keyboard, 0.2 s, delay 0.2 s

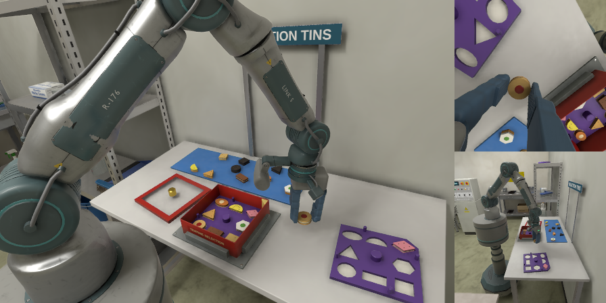R 131 535 579, -9 100 0, -99 -9 5, 39. Base. Camera 611, -5 48 88, 99 11 0

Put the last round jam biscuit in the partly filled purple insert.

> d22 f6 s37 e3 x3
